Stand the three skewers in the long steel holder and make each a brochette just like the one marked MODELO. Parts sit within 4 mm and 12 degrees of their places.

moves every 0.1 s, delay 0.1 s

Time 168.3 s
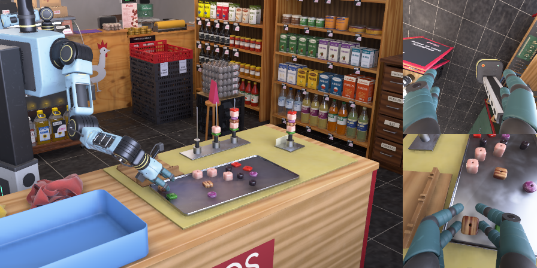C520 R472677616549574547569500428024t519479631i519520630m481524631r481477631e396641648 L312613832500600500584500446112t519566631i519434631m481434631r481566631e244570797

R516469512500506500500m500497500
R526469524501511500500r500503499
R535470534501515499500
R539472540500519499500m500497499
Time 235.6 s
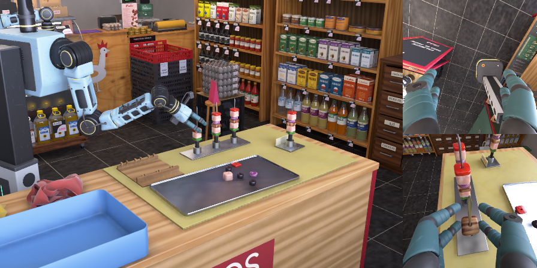C520 R499656699566565538550500413036t519474631i519525631m481523631r481477631e393649687 L312613832500600500584500446112t519566631i519434631m481434631r481566631e244570797

Rm500501499r500500499
Rm500501499r500499500
Rm500501500
R499494499m500502500r500498500
R499484499m500503501r500497501
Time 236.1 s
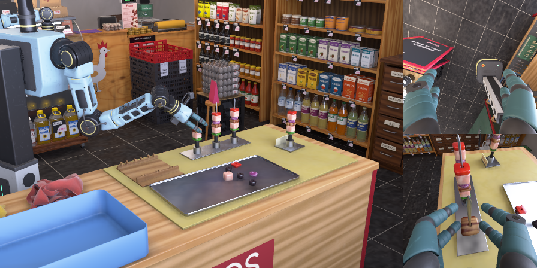C520 R499656699566565538550500413039t519473631i519527631m481525630r481475630e393649687 L312613832500600500584500446112t519566631i519434631m481434631r481566631e244570797

R500469499
R500453499
R501443499
R502441498501501500500
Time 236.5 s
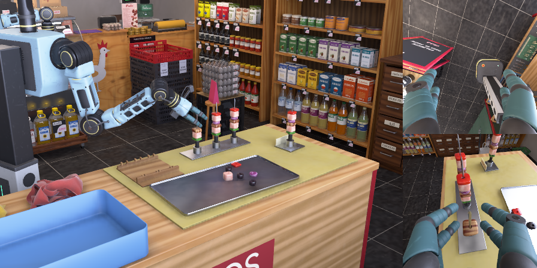C520 R499644700566565538550500413039t519473631i519527631m481527631r481473631e400648687 L312613832500600500584500446112t519566631i519434631m481434631r481566631e244570797

R508449495501502499500
R518463491501504499500
R531480484501506499500
R543497476501509498500
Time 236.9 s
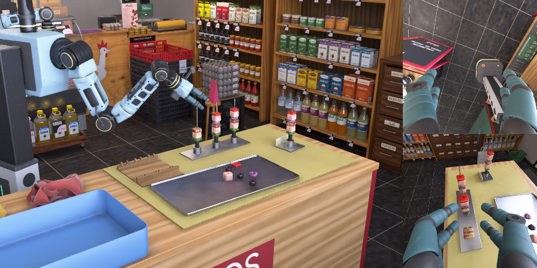C520 R503628698568564536547500412039t519473631i519527631m481527631r481473631e413644687 L312613832500600500584500446112t519566631i519434631m481434631r481566631e244570797

R549510470501512497500
R550520466501514497500e515493493
R547527462501515497500
R544531460500515496500
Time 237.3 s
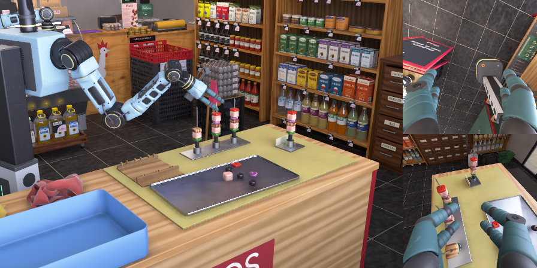C520 R520631688573562528535501406039t519473631i519527631m481527631r481473631e420641685 L312613832500600500584500446112t519566631i519434631m481434631r481566631e244570797

R540534458500516496500
R537536457500516496500
R535537456500517496500
R532538455500516496500
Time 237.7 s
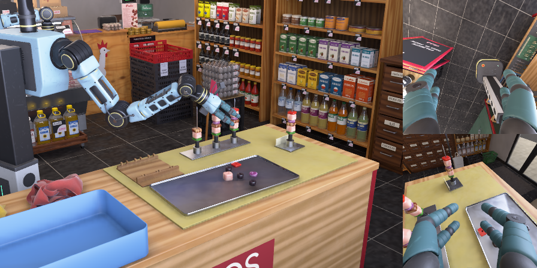C520 R535643674579559514517501402039t519473631i519527631m481527631r481473631e424639683 L312613832500600500584500446112t519566631i519434631m481434631r481566631e244570797

R529539453500516496500
R526540453499515496500
R523540453499514496500
R519541453499512497500
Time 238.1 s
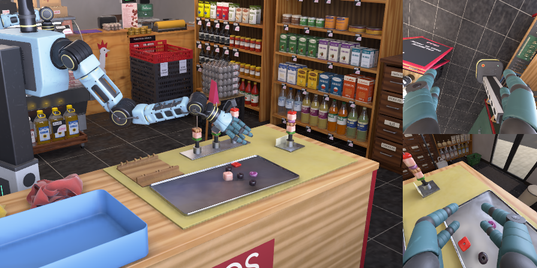C520 R546656658583556500500501400039t519473631i519527631m481527631r481473631e429635679 L312613832500600500584500446112t519566631i519434631m481434631r481566631e244570797

R514537459499510497500
R508529470499507498500
R503520482499505499500
R500511491
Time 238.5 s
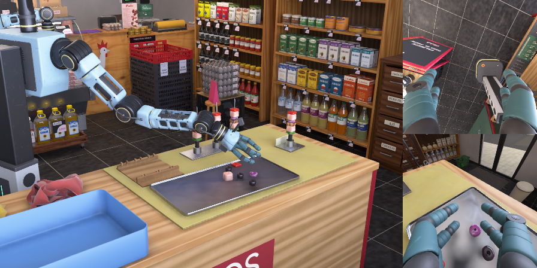C520 R552668645584553491489500401039t519473631i519527631m481527631r481473631e433631674 L312613832500600500584500446112t519566631i519434631m481434631r481566631e244570797

R499505496
hold
hold
hold
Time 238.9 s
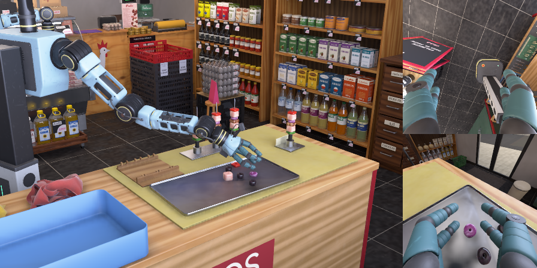C520 R552670643584553489487500401039t519473631i519527631m481527631r481473631e434630674 L312613832500600500584500446112t519566631i519434631m481434631r481566631e244570797

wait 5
R498504499
R498510499
R499517500501500500500
R499521500
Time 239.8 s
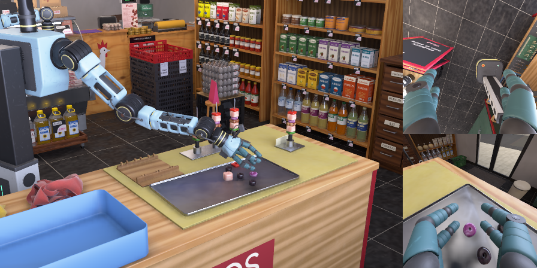C520 R552672643584553489487500401039t519473631i519527631m481527631r481473631e434630673 L312613832500600500584500446112t519566631i519434631m481434631r481566631e244570797

R499519500
R499514499
hold
R499503499
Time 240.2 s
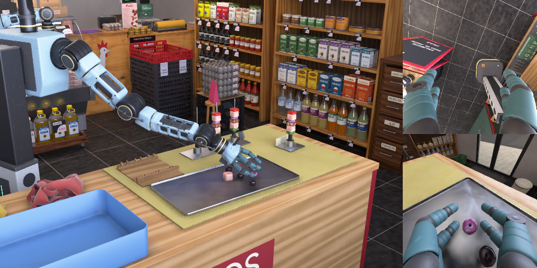C520 R552679643584554489487500401039t519473631i519527631m481527631r481473631e435628671 L312613832500600500584500446112t519566631i519434631m481434631r481566631e244570797

hold
hold
hold
R499500500t500505500i500495500m500495500r500505500
hold
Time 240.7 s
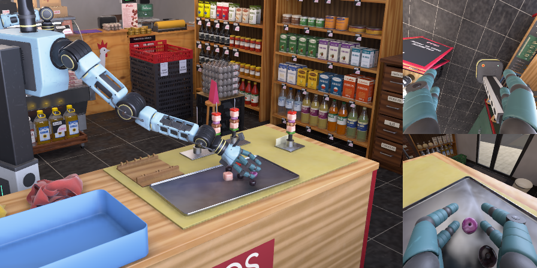C520 R552679643584553489487500401038t519473631i519527631m481527631r481473631e436628671 L312613832500600500584500446112t519566631i519434631m481434631r481566631e244570797

Rt500506500i500495500r500505500
Ri500496500m500495500r500504500
Rt500504499i500495499m500494499r500506499
Rt500506498i500491497m500491497r500509497
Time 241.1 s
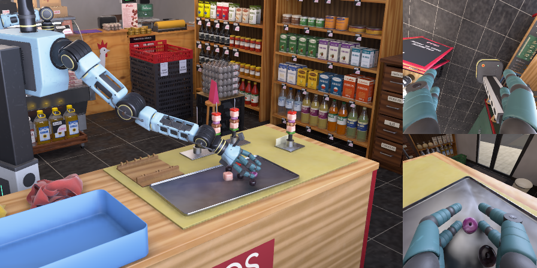C520 R552679643584553489487500401026t519479631i519521631m481523631r481478631e435628671 L312613832500600500584500446112t519566631i519434631m481434631r481566631e244570797

R499499500t500500499i500499500m500497500r500502500
R500490500t500498501
R499479500
R494463504m500497500
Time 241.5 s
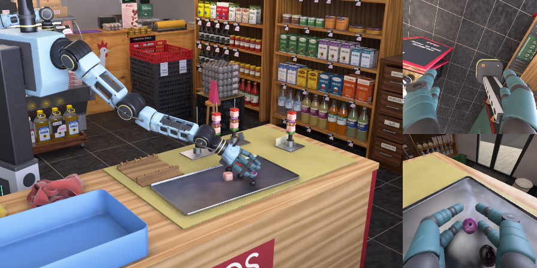C520 R552677644584554490487500401022t519480631i519519631m481522631r481478631e435629672 L312613832500600500584500446112t519566631i519434631m481434631r481566631e244570797

R486453510
R477448518499501499500m500497499r500503499
R471448525m500496499
R466451530500502500500r500504499e474518532
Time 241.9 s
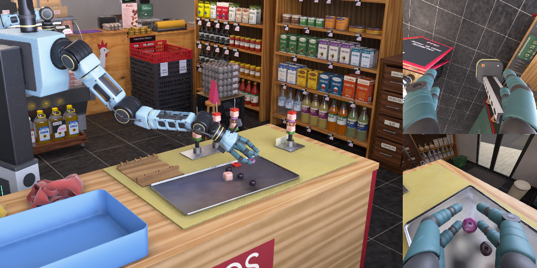C520 R547662648584553489487500401023t519480631i519519631m481521631r481478632e428636681 L312613832500600500584500446112t519566631i519434631m481434631r481566631e244570797

R464453534500503500500
R462457536500504500500
R462459538500504500500
R461462539500505500500m500496499r500505499
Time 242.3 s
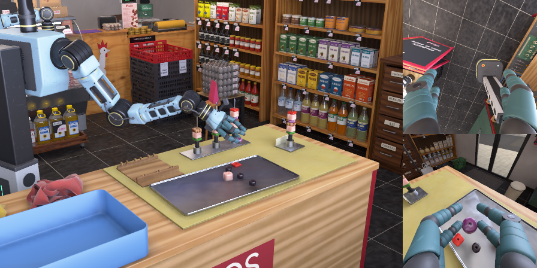C520 R534646659583553486484499401023t519480631i519519631m481521631r481478631e419641693 L312613832500600500584500446112t519566631i519434631m481434631r481566631e244570797

R461464541500505500500
R460467543500505500500e474501535
R460470544501504500500m500495499
R459473545501504500500r500505498
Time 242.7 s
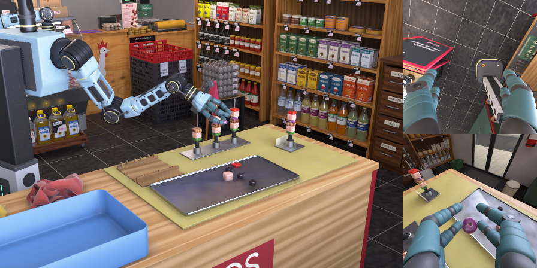C520 R520634674582553481478499402023t519480631i519519631m481521631r481479631e410641705 L312613832500600500584500446112t519566631i519434631m481434631r481566631e244570797

R459476546500504500500r500506498
R461481547500504500500e466495529
R464485545500504500500e468500513
R472492536e476506498
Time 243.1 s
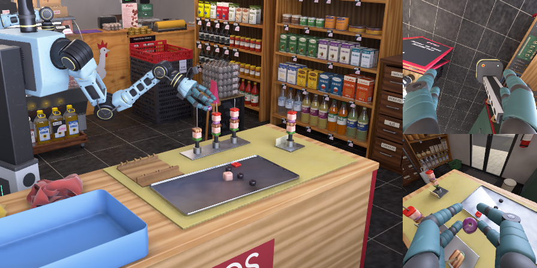C520 R506626690582553477473500404023t519480631i519519631m481521631r481479631e398640715 L312613832500600500584500446112t519566631i519434631m481434631r481566631e244570797

R480498525m500494498e485509488
R489502513e493508487
R495502506r500506498e498506488
Re501503493
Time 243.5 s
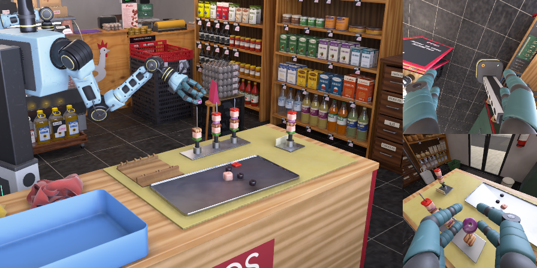C520 R499625698581553475471500404023t519480631i519519631m481521631r481479631e394643711 L311613832500600500584500446112t519566631i519434631m481434631r481566631e244570797

hold
Rr500507498
hold
R500500499
hold
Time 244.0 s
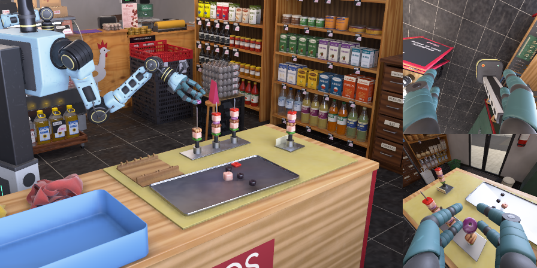C520 R499625699581553476472500404023t519480631i519519631m481521631r481479631e394643710 L312613832500600500584500446112t519566631i519434631m481434631r481566631e244570797

Rm500494498
R501501498
hold
Rr500508499
hold
Rm500493499
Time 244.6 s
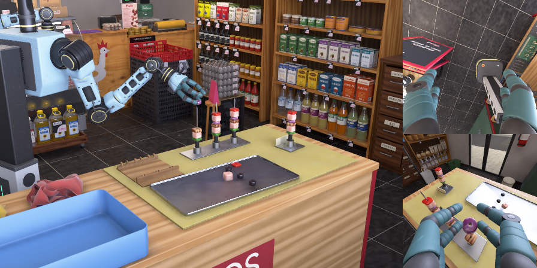C520 R499626699581553476472500404023t519480631i519519631m481521631r481480632e394643710 L312613832500600500584500446112t519566631i519434631m481434631r481566631e244570797

Rr500508498
hold
Rm500493498
R500502498
R499508497r500508497e497504492
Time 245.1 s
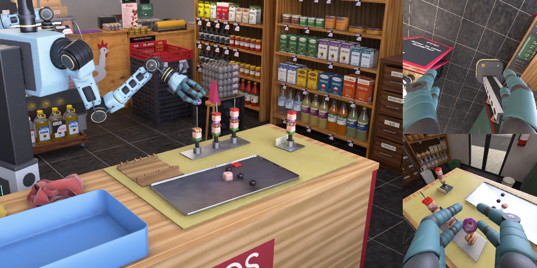C520 R499626699581553476472500404023t519480631i519519631m481521631r481480632e394643710 L312613832500600500584500446112t519566631i519434631m481434631r481566631e244570797

R499514497e495507484
R499518497e494509481
R499523498m500492498e491507484
R500531499e486507485
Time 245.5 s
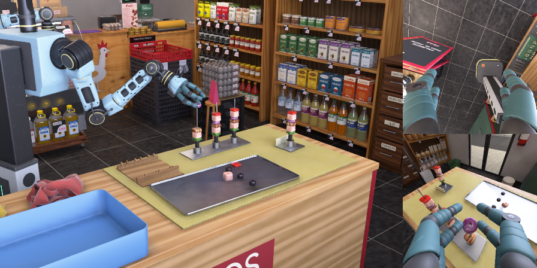C520 R499630698581553476471500404023t519480631i519519631m481521631r481480631e392646704 L312613832500600500584500446112t519566631i519434631m481434631r481566631e244570797

R500539499e485508477
R499546499m500492497e483508474
R499545499e484506479
R499536498e488503488
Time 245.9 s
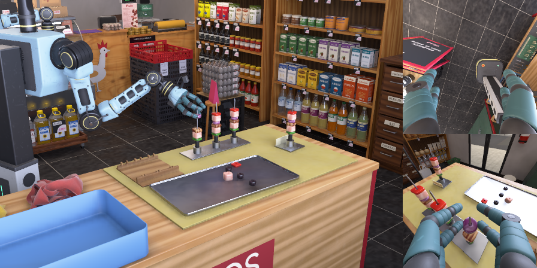C520 R499644698581553476471500404023t519480631i519519631m481520631r481480631e386648697 L312613832500600500584500446112t519566631i519434631m481434631r481566631e244570797

R500524499r500508497e492501494
R500512499m500492498
hold
hold
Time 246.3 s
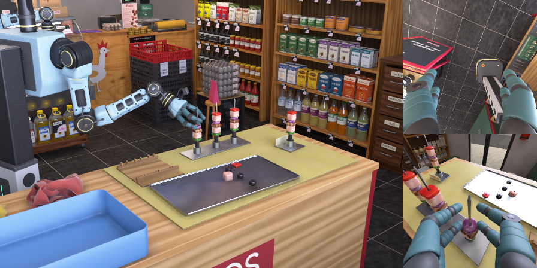C520 R499652698581553476472500404023t519480631i519519631m481520631r481480631e384648695 L311613832500600500584500446112t519566631i519434631m481434631r481566631e244570797

hold
hold
Rt500492500i500509500m500501499r500499498
Rm500502499r500498498
Ri500507500m500503499r500497499
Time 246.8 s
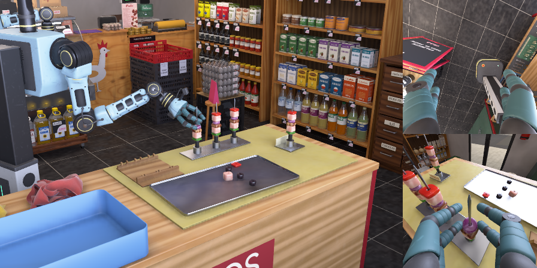C520 R499652698581553476472500404032t519476631i519523631m481521631r481479630e384648695 L311613832500600500584500446112t519566631i519434631m481434631r481566631e244570797

Rm500504500r500496500
Rm500504500r500495501
Rm500505500
R500495499r500497501
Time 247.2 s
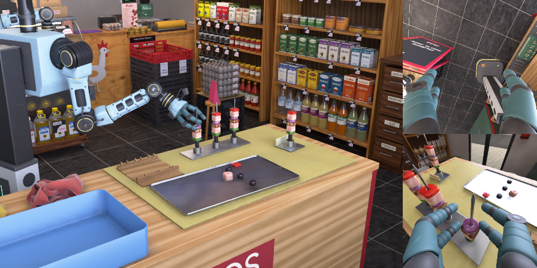C520 R499652698581553476472500404040t519472631i519528631m481525630r481474630e384648695 L312613832500600500584500446112t519566631i519434631m481434631r481566631e244570797

R500486499m500503501r500498501
R500472499m500501501
R500456498
R502449497e525496511
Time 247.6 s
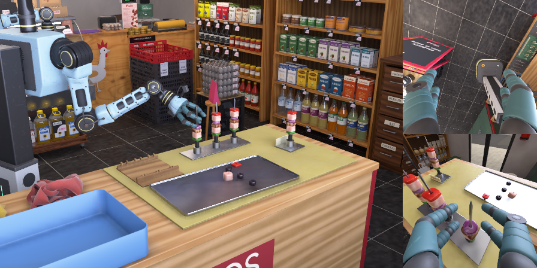C520 R499646698581553476472500404040t519472631i519528631m481528631r481472631e387648697 L312613832500600500584500446112t519566631i519434631m481434631r481566631e244570797

R505453495e529496509
R512465489500498500500e530496502
R524480479500495500500e531497493
R534494468500493500500e531499483
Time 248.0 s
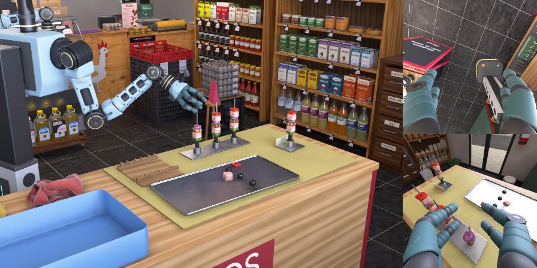C520 R502631696581553477473500404040t519472631i519528631m481528631r481472631e397647698 L311613832500600500584500446112t519566631i519434631m481434631r481566631e244570797

R539506457500491500500e529500472
R539515451501489500500
R536520446501487499500
R532524444500486499500
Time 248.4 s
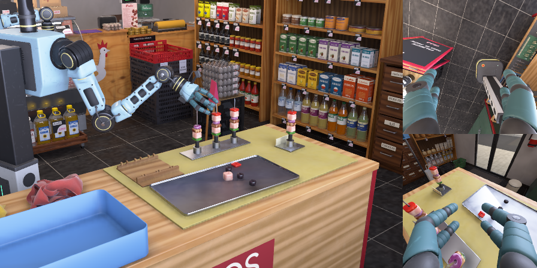C520 R515634683583554486484500401040t519472631i519528631m481528631r481472631e407646688 L312613832500600500584500446112t519566631i519434631m481434631r481566631e244570797

R527527443500485499500
R522529442500485499500
R517532441501486499500
R513534441500486500500
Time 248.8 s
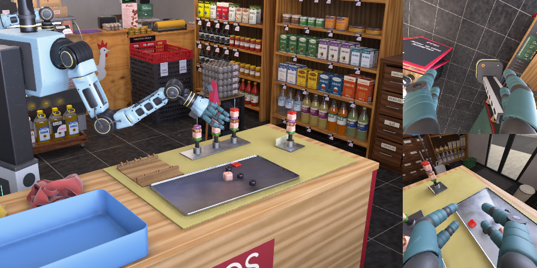C520 R525643664584554502502500400040t519472631i519528631m481528631r481472631e410645672 L312613832500600500584500446112t519566631i519434631m481434631r481566631e244570797

R509537442500487500500
R504539444500488500500
R500542448500489499500
R498540457500491499500
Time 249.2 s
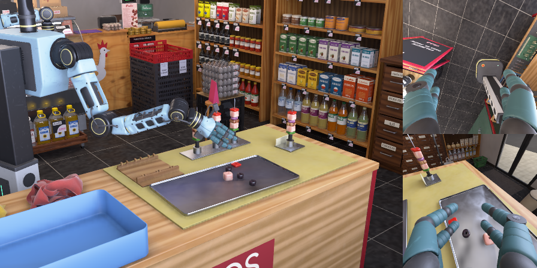C520 R529656645583554515518500402040t519472631i519528631m481528631r481472631e412641659 L312613832500600500584500446112t519566631i519434631m481434631r481566631e244570797

R497533471
R497523484500497500500
R497513493
R498506497
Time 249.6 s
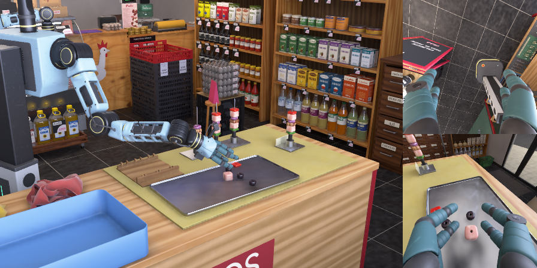C520 R528667636582553522525500403040t519472631i519528631m481528631r481472631e413639655 L312613832500600500584500446112t519566631i519434631m481434631r481566631e244570797

hold
R499500499
hold
hold
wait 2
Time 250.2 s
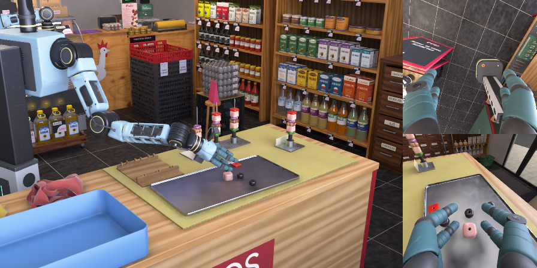C520 R528668636582553521525500403040t519472631i519528631m481528631r481472631e413639655 L312613832500600500584500446112t519566631i519434631m481434631r481566631e244570797

hold
R498498500
hold
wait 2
R499502499500503500500
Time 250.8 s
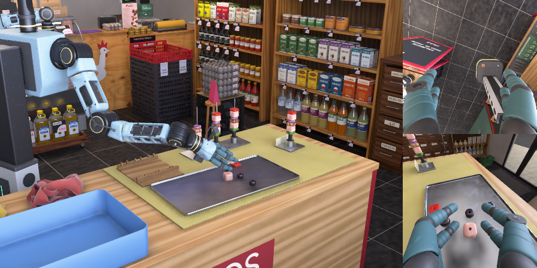C520 R528668636582553521525500403040t519472631i519528631m481528631r481472631e413639655 L312613832500600500584500446112t519566631i519434631m481434631r481566631e244570797

R499506500500505500500
R499514500500507500500
R499521501500507500500
R499522500
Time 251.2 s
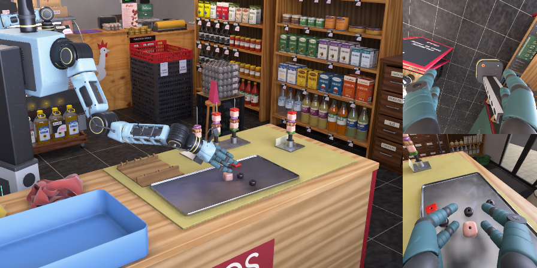C520 R528672636583553516519500402040t519472631i519528631m481528631r481472631e412640657 L312613832500600500584500446112t519566631i519434631m481434631r481566631e244570797

R499519499500503500500
R499511499
hold
hold
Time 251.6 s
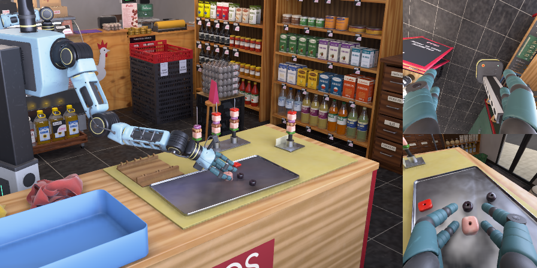C520 R528677636583553514516500401040t519472631i519528631m481528631r481472631e412641659 L312613832500600500584500446112t519566631i519434631m481434631r481566631e244570797

hold
Rt500506500i500495500m500495500r500505500
hold
Rt500506500i500495500m500495500r500505500
Rt500502500i500498500m500498500r500502500
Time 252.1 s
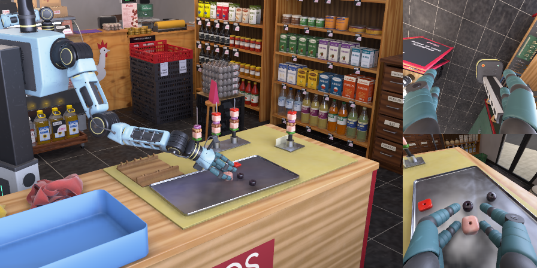C520 R528677636583554514516500401030t519478631i519524631m481524631r481476631e412641659 L312613832500600500584500446112t519566631i519434631m481434631r481566631e244570797

Rt500505498i500493498m500493498r500507498
Rt500506498i500492498m500491498r500509498
R499498499i500492498
R499490499t500497501i500502501m500499500r500501500
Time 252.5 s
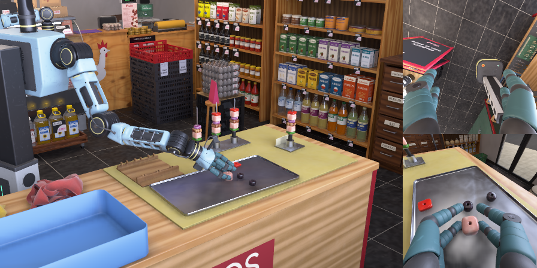C520 R528677636583554514516500401017t519483630i519516629m481522631r481478631e412641659 L312613832500600500584500446112t519566631i519434631m481434631r481566631e244570797

R499480501m500499501r500501501
R496468507500503500500
R492460516500507500500m500498500
R487456528500512500500
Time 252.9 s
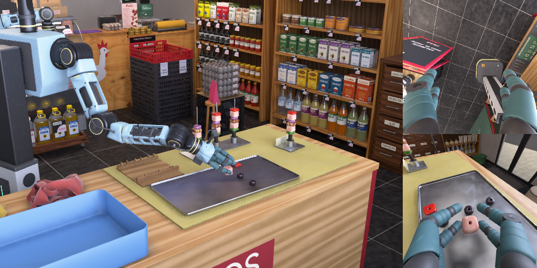C520 R527668638584554511513500401025t519479631i519520631m481523632r481477632e410642660 L312613832500600500584500446112t519566631i519434631m481434631r481566631e244570797

R483455538500515499500m500497499r500503499
R481456544500518499500
R480457546500521499500m500497499
R479459546500522500500r500503499
